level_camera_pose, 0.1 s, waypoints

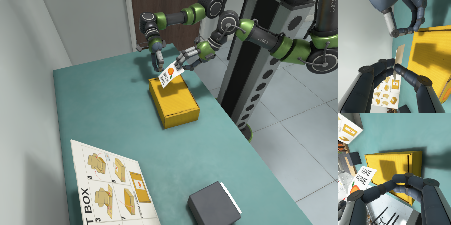R -28 589 701, 19 77 -61, -25 64 72, 0, tips 0 -6 129, 12 4 130, -12 4 130. L 53 509 643, -87 40 -29, 38 91 13, 0, tips 0 6 144, 12 -6 146, -12 -7 146. Base. Camera 714, 2 78 62, 100 -2 0
R493647425519577439475564572000t500500500i500500500m500500500 L513627411413540471538591513000t500500500i500500500m500500500 B500500500

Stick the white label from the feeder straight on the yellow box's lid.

R493647425519577439475564573000t500501499i500499500m500499499 L511635410414542471539591513001t500494498i500505498m500506498
